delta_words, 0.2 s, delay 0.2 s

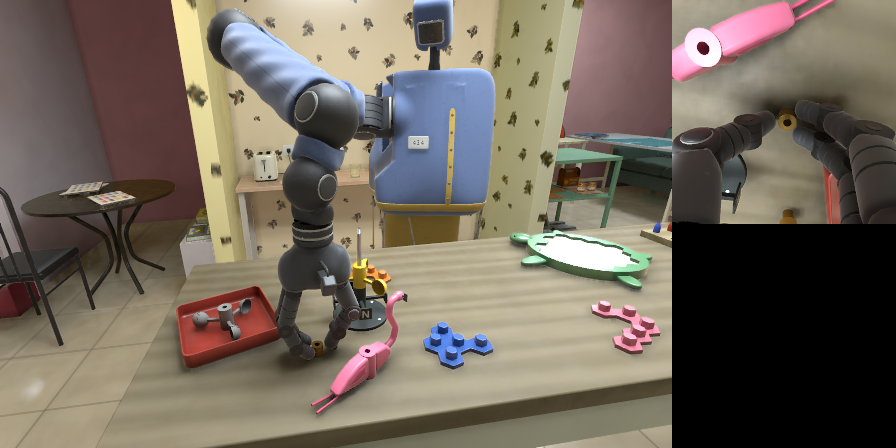R -41 376 476, 0 100 0, -97 0 -25, 18, tips 0 -20 176, 15 21 178, -15 20 178. Camera 403, -1 34 94, 100 4 0

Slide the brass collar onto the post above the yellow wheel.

R right 0 tipaway 0 close 13t500507500i500493500m500492500
